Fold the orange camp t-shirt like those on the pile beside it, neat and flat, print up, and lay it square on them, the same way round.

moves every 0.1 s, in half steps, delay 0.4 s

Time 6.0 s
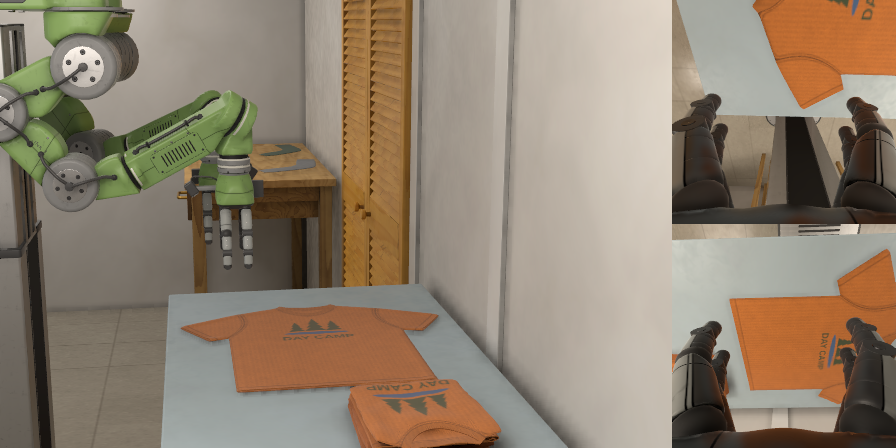C512 R453610685500600500485500599126t518426647i518574647m482574647r482426647e382575675 L435615756500600500515500401126t518574647i518426647m482426647r482574647e365575777

hold
R500504500 L500504500
R500516500e500516500 L500516500e500516500
R500532500e500532500 L500532500e500532500
R497546500e498546499 L497546500e497546500
R497552500e498552499 L497552500e497550500
R500550500e500550500 L499550502e500550500
R500546500e500548500 L500546500e500546500
R498544499e500546500 L498544499e500544500
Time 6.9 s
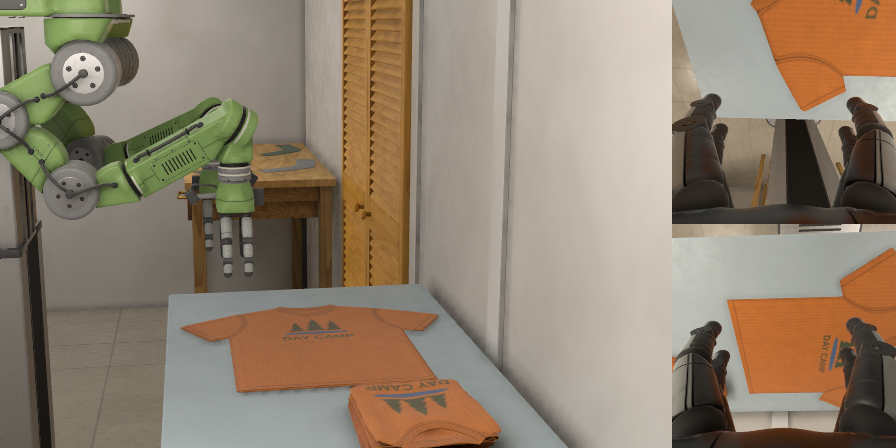C512 R453616685500600500485500599126t518426647i518574647m482574647r482426647e382581675 L435621756500600500515500401126t518574647i518426647m482426647r482574647e365581777

R498544499e500544500 L498544499e500544500
R499544502e500544500 L500544500e500544500
R499538502e500540500 L500538500e500542500
R500528500e503532500 L498528499e503534500
Re502516501 Le503518500
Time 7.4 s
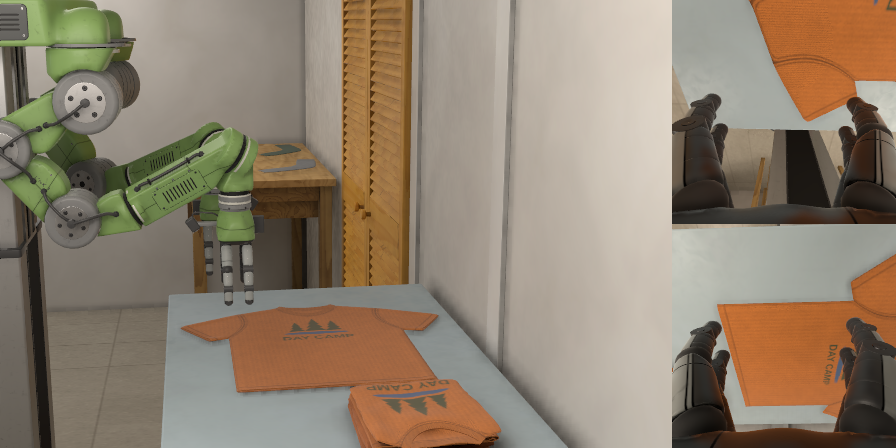C512 R453629685500600500485500599126t518426647i518574647m482574647r482426647e382594675 L435634756500600500515500401126t518574647i518426647m482426647r482574647e365594777

L499502502
hold
hold
hold
R506502499500504500500t500501500i500499500m500499500r500501500 L507502501500496500500t500499500i500501500m500501500r500499500
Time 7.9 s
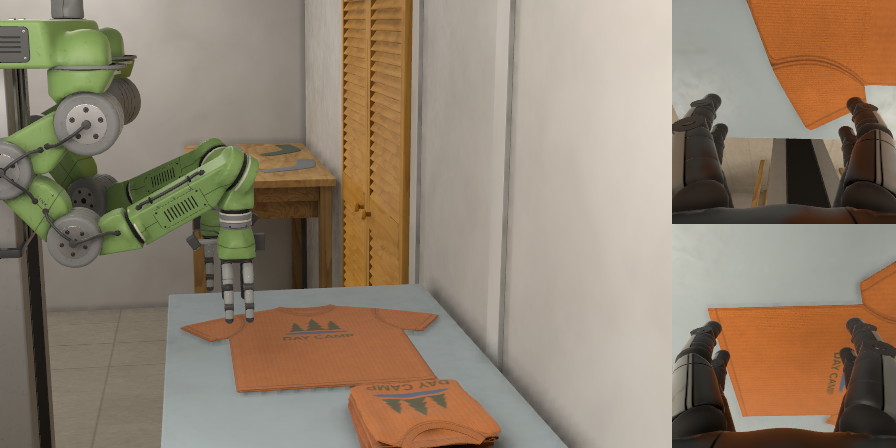C512 R453634685500600500485500599126t518426647i518574647m482574647r482426647e382600675 L435640756500600500515500401126t518574647i518426647m482426647r482574647e365600777

R512502497500508500500t500502500 L514502501500492500500
R516502495500512500500t500504501i500494502m500494502r500506502 L519502502500488500500t500495501i500507502m500507502r500493502
R519502495500512500500t500502500i500498500m500498500r500502500 L520500503500488500500t500498500i500502500m500502500r500498500e520514493
R522504494500514500500t500503501i500495502m500495502r500505502 L522502504500486500500t500497501i500505502m500505502r500495502e523514493
R525504494500516500500t500508502i500488503m500488503r500512503 L525502504500484500500t500492502i500512503m500512503r500488503
R529504492500518500500t500501500i500501500m500501500r500499500 L529502505500482500500t500499500i500500499m500500499r500500499
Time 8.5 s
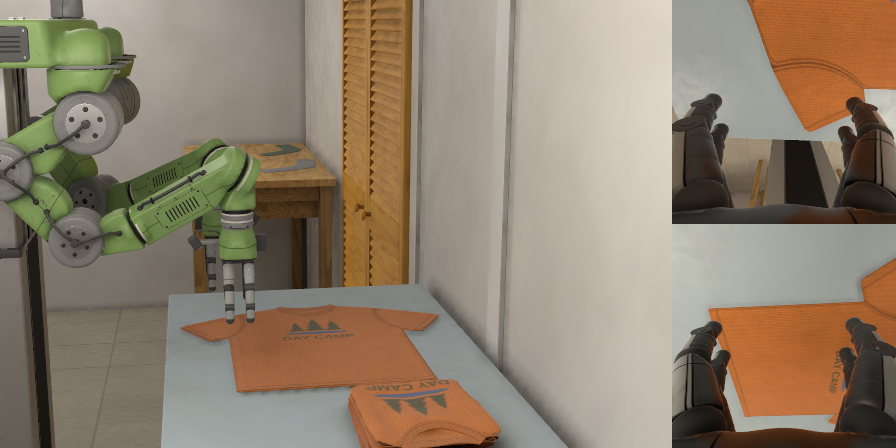C512 R455635685500600500489500599126t518428647i518572647m482572647r482428647e384600676 L437640756500600500519500402126t518573647i518427647m482427647r482573647e367601776

R532504492500520497500t500506502i500491502m500491502r500509502 L534502506501480498500t500494502i500509502m500509502r500491502
R536506490500524497500t500497498i500506497m500506497r500494497 L538504507501476498500t500503498i500494497m500494497r500506497
R539506489500526500500t500501498i500502497m500502497r500498497 L541504506498474499500t500500499i500501500m500501500r500499500
R544508489500528500500t500501498i500503497m500503497r500497497 L545502507498472499500t500489501i500516502m500516502r500484502
R550508488498530499500t500505500i500499499m500499499r500501499 L549504508501470498500t500496499i500501498m500501498r500499498
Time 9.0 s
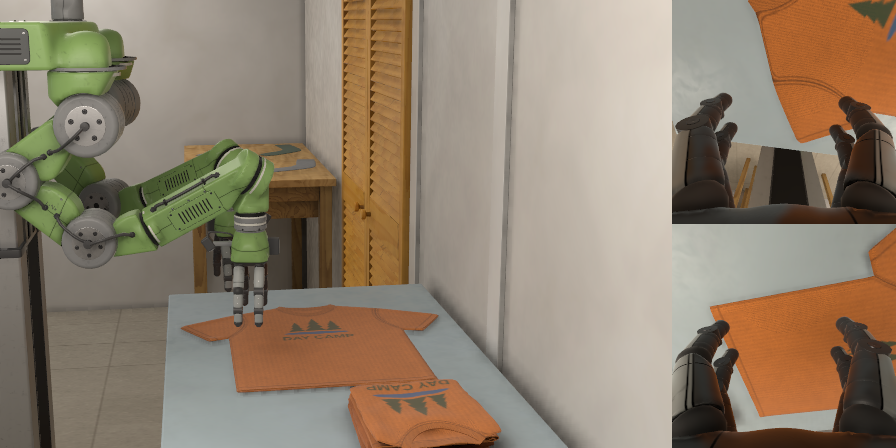C512 R461636683499600500503500600116t518434648i518565649m482565649r482435649e391601677 L444641757499600500533500406115t518567648i518436649m482436649r482564649e375603774

R554508486500534497500t500504500i500496500m500496500r500504500 L555504510501466498500t500497499i500498498m500498498r500502498e549498492
R557508486501536498500t500504500i500496500m500496500r500504500e551498499 L558504510500464500500t500500498i500495497m500495497r500505497e550496494
R558508484501538498500i500496500m500496500r500504500e551492499 L559504508498462499500i500501499m500501499r500499499e552494495
R561506484500538497500t500504500i500496500m500496500r500504500e552492498 L561504509500462497500t500496499i500503499m500503499r500497499e554492496
R561508484500540497500t500501500i500496500m500496500r500504500e554496496 L563506510501460498500t500495500i500504500m500504500r500496500e556494496
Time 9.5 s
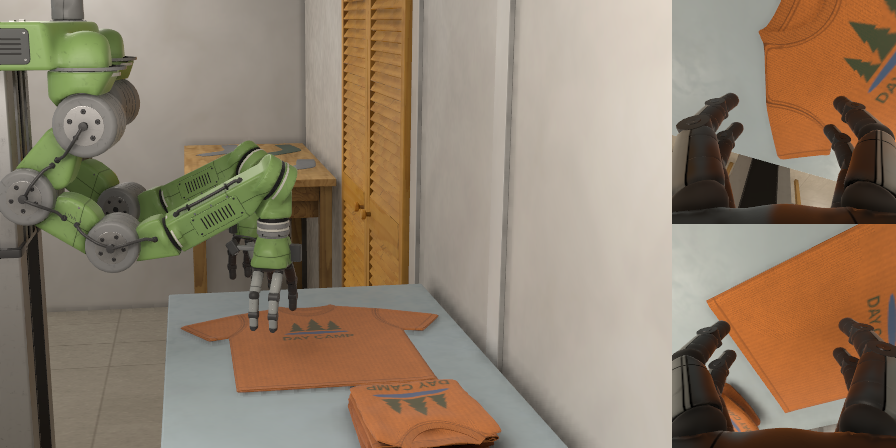C512 R473638680499600500528501596112t518437647i518565647m482565647r482435647e403604677 L456642759499600500556501417102t518560648i518443649m482443649r482557649e386604772

R563510483500540497500t500503500i500494500m500494500r500506500e556494496 L565504510501460498500i500504500m500504500r500496500e535496497
R562510485500540497500t500507500i500496500m500496500r500504500 L564504509500460497500i500505500m500505500r500495500
R561508484500540497500t500509500i500494500m500494500r500506500 L564504509500460497500t500496500i500505500m500505500r500495500
R558508484498538499500t500508500 L563504510500462497500t500493500i500505500m500505500r500495500
R558508484498536499500t500506500i500494500m500494500r500506500 L558504510500464497500t500496500i500505500m500505500r500495500
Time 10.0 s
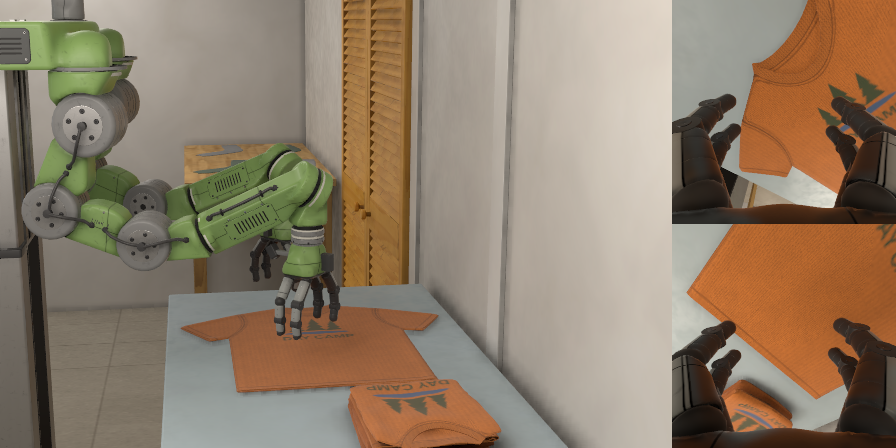C512 R489641676499600501560500580101t518442647i518559647m482559647r482441647e418601676 L473644761499600500581501441097t518556646i518443647m482443647r482557647e401602771

R554506486500534497500t500504500 L555504510500466497500t500494500i500505500m500505500r500495500
R550506488500532497500t500505500i500496500m500496500r500504500 L551504509501468498500t500498500i500505500m500505500r500495500
R544506489500530497500i500495500m500495500r500505500 L547502508501470498500t500494500i500505500m500505500r500495500
R540506491500528497500t500501500 L542502507500472497500t500497500i500505500m500505500r500495500
R536506490500524497500t500499500i500495500m500495500r500505500 L538502507500476497500t500499500i500505500m500505500r500495500
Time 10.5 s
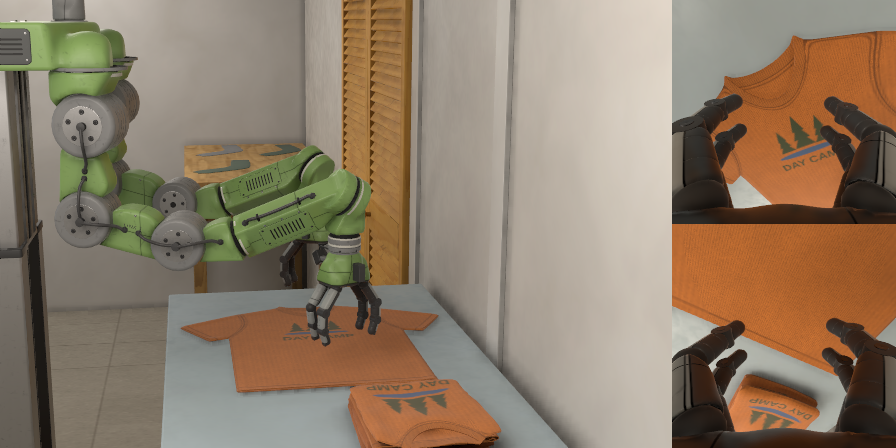C512 R506644671499600500583501555082t518453647i518551647m482551647r482449647e433601674 L489645763499600500596501472083t518549647i518450647m482450647r482550647e416601770

R532504492500520497500t500499500i500495500m500495500r500505500 L534502506500478497500t500499500i500505500m500505500r500495500
R528502494500518497500t500502500i500495500m500495500r500505500 L528502506500480497500t500496500i500504500m500504500r500496500
R525502494500516497500t500504500i500495500m500495500r500505500 L524500506498482499500i500504500m500504500r500496500
R522500494501516498500t500504500 L522500504500486500500t500498500i500504500m500504500r500496500
R518500496500514500500t500503499i500494499m500494499r500506499 L520500503500488500500t500492499i500513498m500513498r500487498
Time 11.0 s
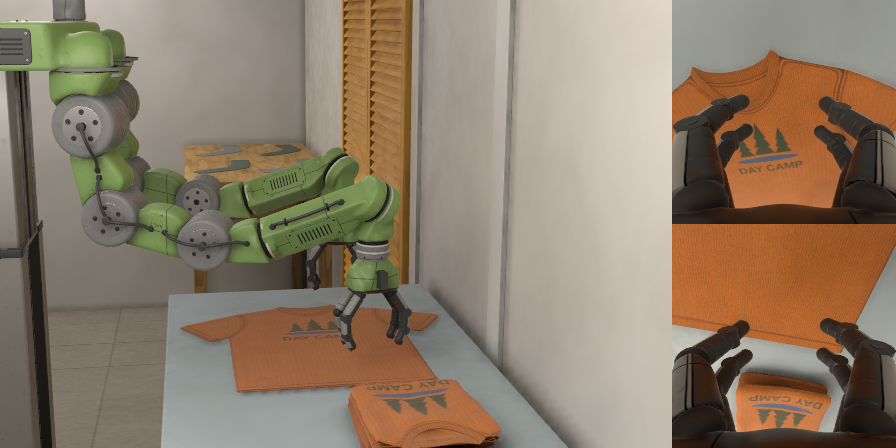C512 R517646668499600500595501533073t518456647i518544647m482544647r482456647e443600673 L502646765500600500600500497071t518544647i518457647m482457647r482543647e427599770

R515500497498512499500t500512498i500482497m500482497r500518497 L516500502501490498500t500498500i500501500m500501500r500499500
R512502497498510499500t500502500i500498500m500498500r500502500 L513500503500490497500t500495500i500504500m500504500r500496500
R507500498i500504501m500504501r500496501e508496499 L506500502t500501501i500495501m500495501r500505501e512510501
Re504492498 Lt500501500
L496498502500500500500
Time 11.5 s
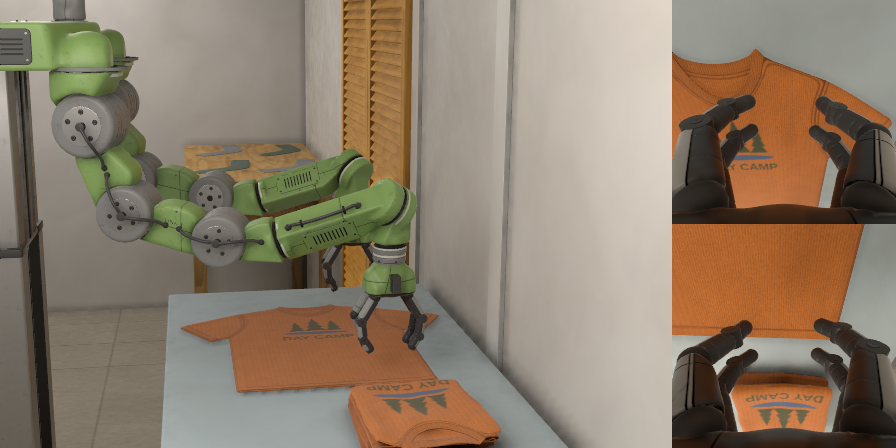C512 R524647666499600500598501519060t518461646i518537646m482537646r482463646e448599672 L508647766499600500599501512054t518537646i518467646m482467646r482533646e433597771

hold
L497500500
hold
hold
R496496502
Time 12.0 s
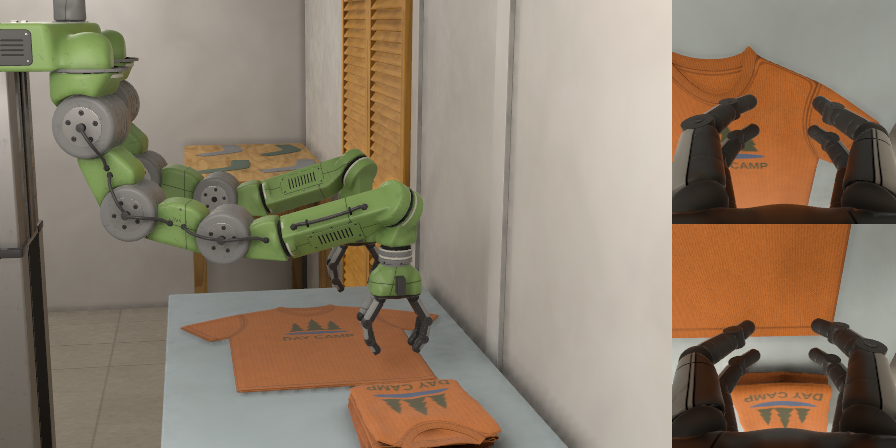C512 R525647666500600500599500515059t518462647i518537647m482537647r482463647e449598672 L510647766500600500599500515059t518537647i518463647m482463647r482537647e434598771

hold
hold
hold
R497506500 L496506502
R497514500 L496516502
R496526502 L498528503
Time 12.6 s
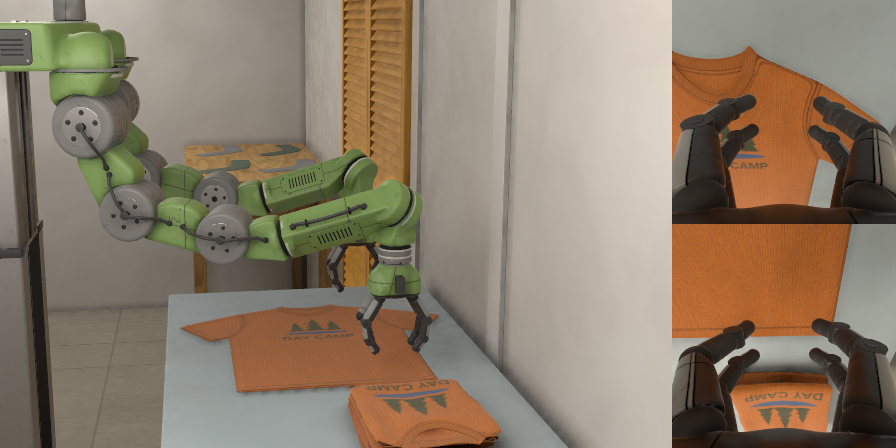C512 R525647666500600500599500515059t518462647i518537647m482537647r482463647e449598672 L510647766500600500599500515059t518538646i518463647m482463647r482537647e434598771

R496536502 L498536503
R496542502 L495542504
R496538502 L495540504
R496530502 L496530502
R496522502 L496520502
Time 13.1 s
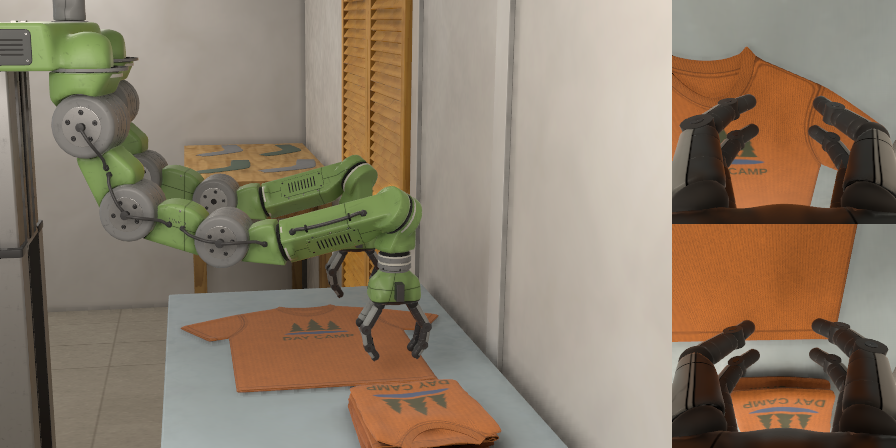C512 R525653666500600500599500515059t518462647i518537647m482537647r482463647e448600672 L510653767500600500599500515059t518538646i518463647m482463647r482537647e433600771

L496510502
hold
R497498500
hold
hold
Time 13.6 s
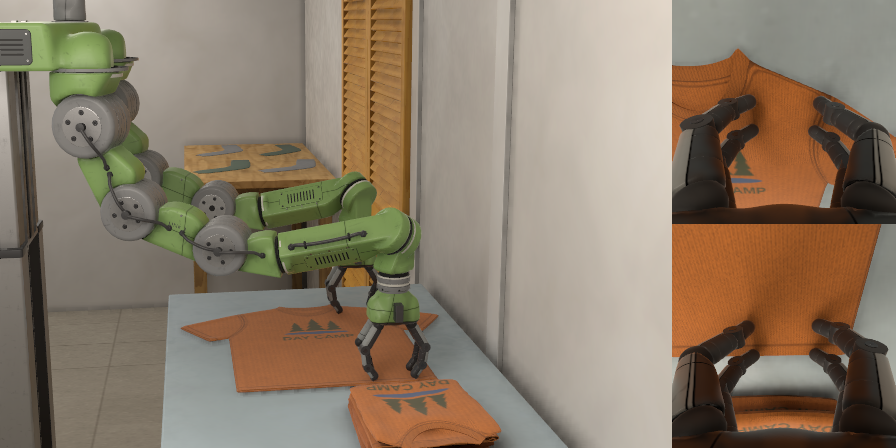C512 R525660666500600500599500515059t518462647i518537647m482537647r482463647e448603672 L509660767500600500599500515059t518538646i518463647m482463647r482537647e432603771

hold
hold
L496496502
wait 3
L497500500
R497500500 L497502500
R497502500 L497502500
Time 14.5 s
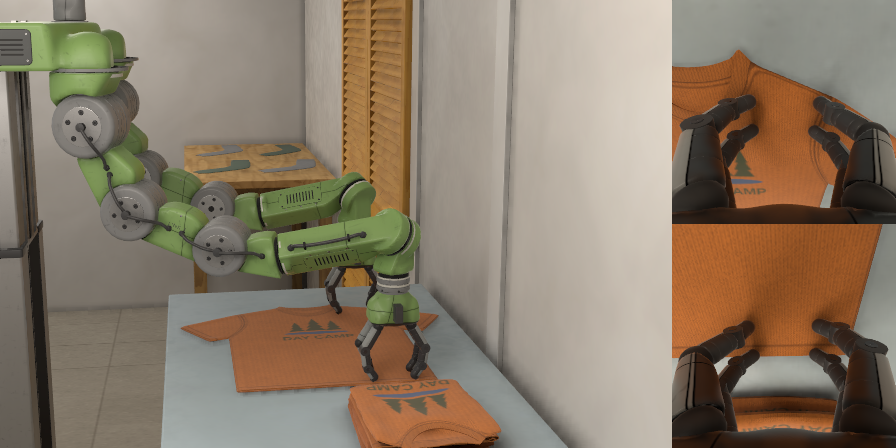C512 R525660666500600500599500515059t518462647i518537647m482537647r482463647e448603672 L509660767500600500599500515059t518538646i518463647m482463647r482537647e432604771

L499502502
L499502502
R497502500
L497502500
L497504500
R497502500r500499500 Lr500501500
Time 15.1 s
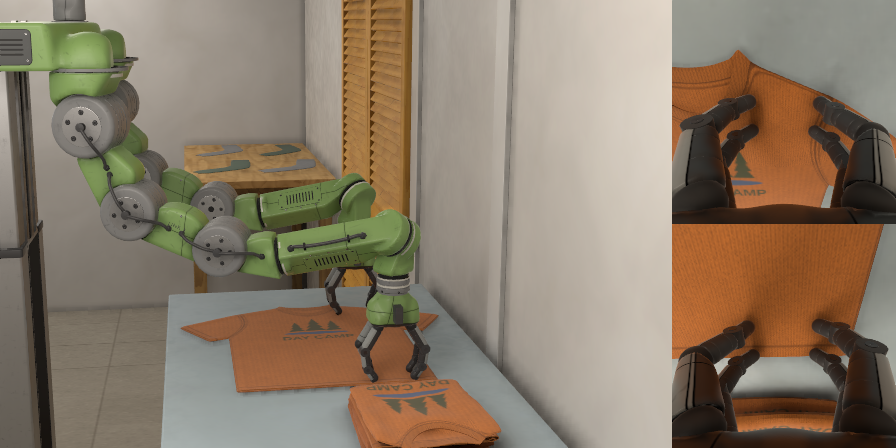C512 R525660666500600500599500515059t518462647i518537647m482537647r482463647e448603672 L509661767500600500599500515059t518538646i518463647m482463647r482537647e432604771

R499504502 Li500499500m500499500
Rt500503500i500496500m500496500r500504500 L497504500t500498500i500504500m500504500r500496500
Rt500508499i500489499m500489499r500512499 Lt500492499i500511498m500511498r500488498
Rt500513497i500482496m500482496r500519496 L497506500t500487498i500519497m500519497r500481497
Rt500512498i500483497m500484497r500517497 Lt500488498i500517497m500517497r500483497
Rt500508499i500490498r500510498 Lt500492499
Rt500504501i500497501m500497501r500503501 Lt500495500i500504500m500504500r500496500
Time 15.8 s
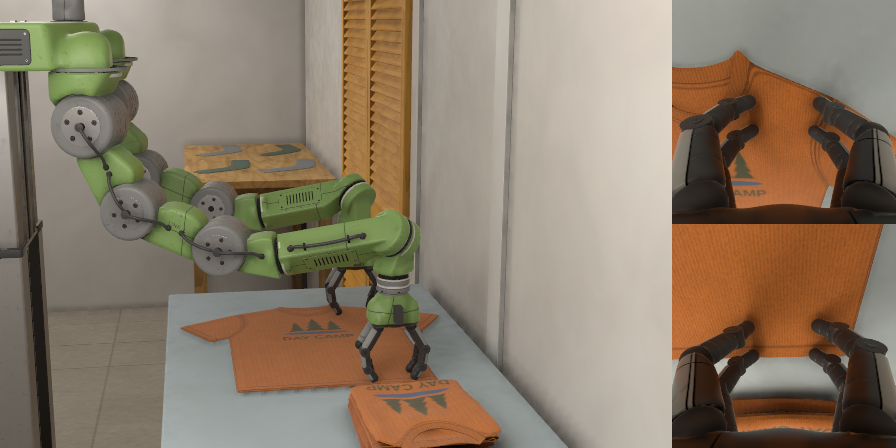C512 R525661666500600500599500515053t518465647i518534647m482534646r482466646e448603672 L509661767500600500599500515053t518535646i518466646m482466646r482534646e432604771

Ri500501501m500500501 Lt500498501i500500501m500500501r500500501
R497502500i500501502m500501502r500499502 L497504500i500499502m500499502r500501502
Ri500501501m500501501 Li500498502m500498502r500502502
Rt500500501i500501501m500502501
Rt500499501i500502501r500497501 Lt500501501i500497501m500497501r500503501
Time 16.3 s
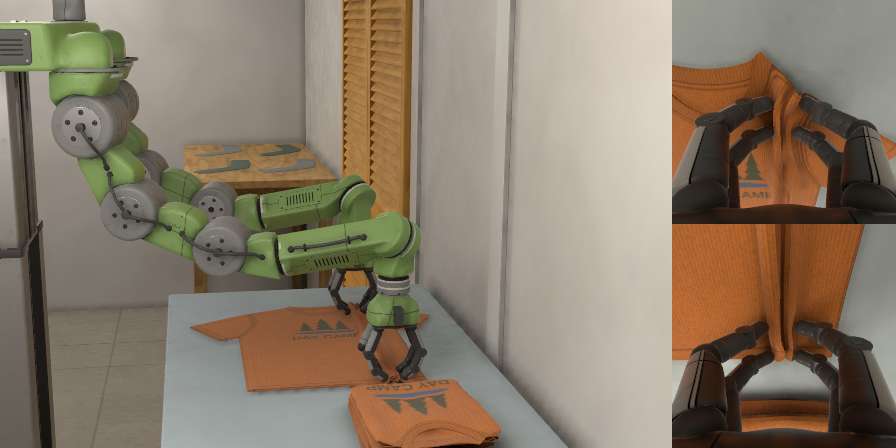C512 R525661666500600500599500515026t518478645i518519644m482519644r482481645e448603672 L509661767500600500599500515024t518522645i518481644m482481644r482518644e432604771

Rt500496501i500506501m500506501r500493501 Lt500505501i500493501m500493501r500507501
Rt500492500i500510501m500510501r500489501 Lt500508501i500489501m500489501r500511501
Rt500491500i500511501m500511501r500489501 L496506502t500509501i500489501m500489501r500511501
Rt500492501i500510501m500510501r500490501 L496506502t500508500i500490501m500490501r500510501
R496502502t500495501i500508501m500508501r500492501 Lt500506500i500491501m500491501r500508501
Ri500506501r500493501 Lr500507501
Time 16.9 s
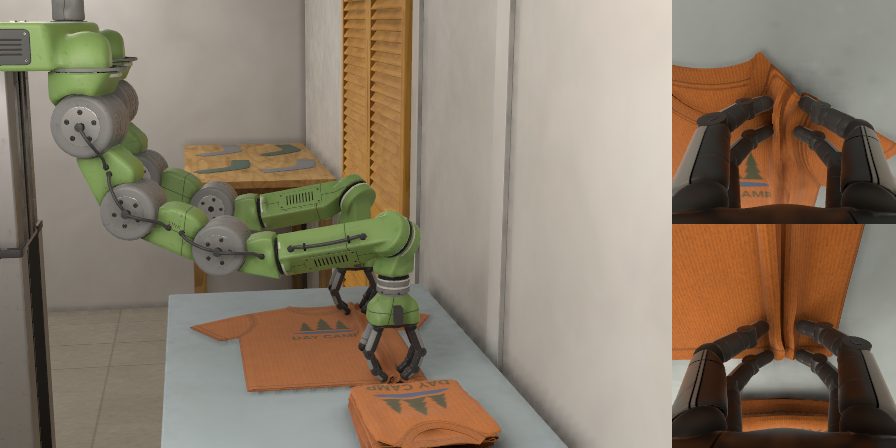C512 R525661666500600500599500515030t518476646i518522646m482522645r482478646e448603672 L509661767501600500599499515029t518524646i518479645m482479645r482521645e432604771

R497504500t500498500m500504501 Lt500501501i500494502m500494502r500506501
Rt500503500i500496500m500497500r500503500 L496504502i500499501m500499501r500501501
Rt500512497i500483496m500483496r500517496 Lt500490498i500514497m500514497r500485497
Rt500521494i500470491m500470491r500530491 Lt500479494i500529491m500530491r500469491
Rt500523492i500469488m500469488r500532488 Lt500474491i500537486m500537485r500462485
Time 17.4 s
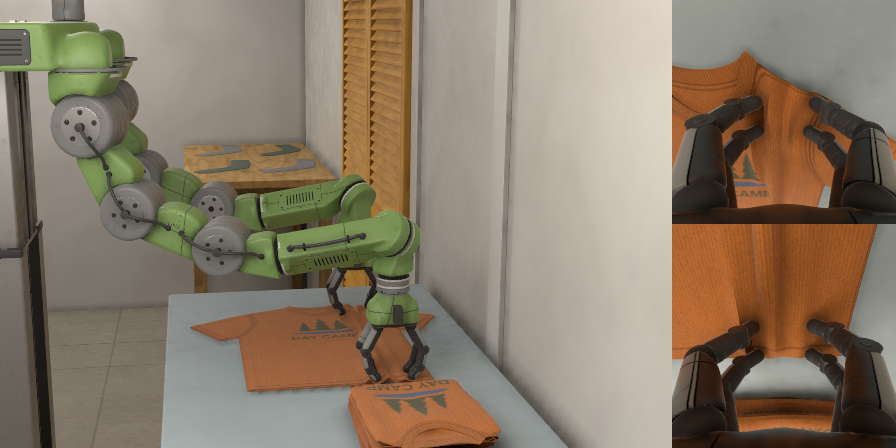C512 R525661666500600500599500515049t518467647i518533647m482533646r482467646e448603672 L509661767500600500599500515049t518533646i518468646m482468646r482532646e432604771

Rt500514496i500482494m500482494r500518494 L497502500t500482494i500525491m500525490r500475490
Rt500504501i500497501m500495501r500505500 Lt500493500i500508500m500510498r500490498
R497498500t500500502i500501503m500500503r500501502 L497500500t500498502i500501503m500505501r500495501
R497502500t500499502i500503503m500501502r500499502 L497502500t500499501i500498502m500502501r500498501
Rt500499502i500503502m500502502r500499502 L497504500t500500501i500498502m500501501r500499501
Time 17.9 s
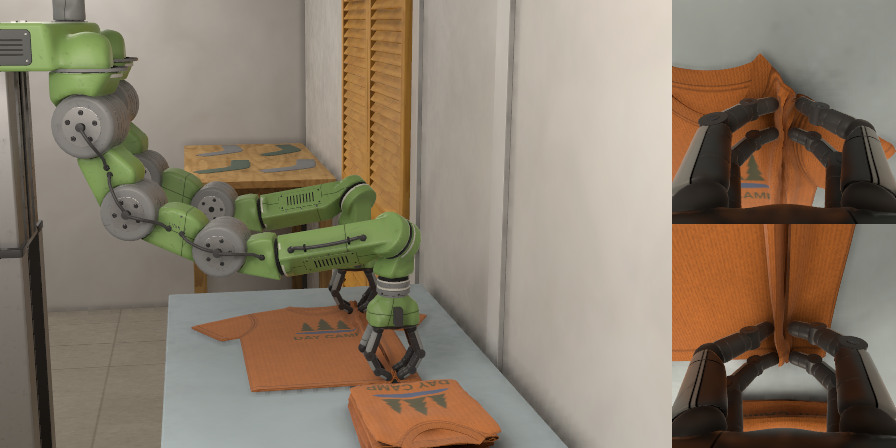C512 R525662666500600500599500515004t518487641i518507639m482509640r482491640e448604672 L509662767500600500599500515003t518513641i518494639m482491640r482509640e432604771

Rt500498502i500503502m500503502r500498502 Lt500501501i500497502m500500501r500500501
R497504500i500503502r500497502 Lt500502502i500497502m500499502r500502502
R497506500 Li500497502m500498502
Rt500497501i500503501m500503501r500497501 Lt500503502i500496502m500497502r500503502
Rt500494502i500507502m500507502r500493502 Lt500506502i500492502m500493502r500507502
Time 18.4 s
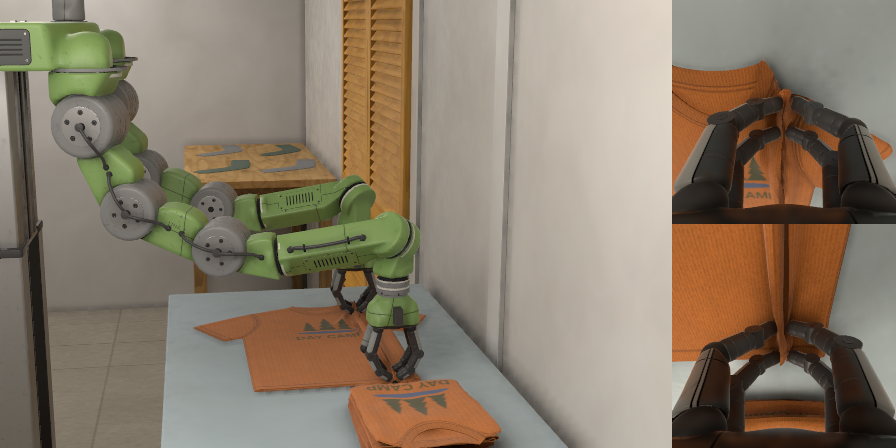C512 R525661666500600500599500515009t518487645i518512644m482512644r482489644e448603672 L509661767501600500599499515007t518513644i518490644m482490644r482510644e432604771

R497504500t500490502i500511502m500511502r500489502 Lt500510502i500487502m500488502r500512502
Rt500489502i500512502m500511502r500488502 L497506500t500510501i500487501m500487501r500512501
Rt500490501i500511501m500510501r500489501 L496506502t500509501i500488501m500487501r500511501
Rt500492501i500509501m500509501r500491501 L496506502t500507500i500490501m500489501r500509501
Ri500507501m500507501r500493501 Li500492501r500507501
R496504502t500496501m500506501 L497504500m500494502r500506501
Rt500499500i500501500m500501500r500499500 Li500499501m500499501r500501500
